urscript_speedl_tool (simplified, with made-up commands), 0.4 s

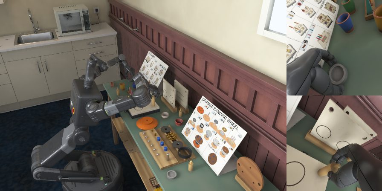R 34 996 1648, 2 100 -1, 96 -2 29, 17, tips 16 33 123, 24 66 125, 6 64 124, -10 43 56, -22 42 51. L -175 1099 2189, 0 100 0, -84 0 55, 61, tips 15 -10 124, 24 -85 125, 6 -85 125, -10 -41 66, -22 -39 60. Base. Camera 1120, -2 51 86, 100 4 0

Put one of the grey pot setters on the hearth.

right: speedl(in_tool([0.001, 0.000, 0.003, 0.00, 0.00, 0.00]), a=5)
right: rq_move(196)
right: set_thumb([-0.004, -0.043, 0.013])
right: set_index([0.004, 0.028, 0.007])
right: set_middle([0.000, 0.026, 0.008])
right: set_ring([0.000, 0.000, 0.000])
right: set_little([0.000, 0.000, 0.000])
left: speedl(in_tool([-0.001, 0.001, 0.009, 0.00, 0.00, 0.00]), a=5)
left: rq_move(135)
left: set_thumb([0.001, -0.027, -0.004])
left: set_index([-0.001, 0.016, -0.001])
left: set_middle([0.000, 0.015, -0.002])
left: set_ring([0.000, 0.000, -0.002])
left: set_little([0.000, 0.000, 0.000])
set_base([0.000, 0.000, 0.000])
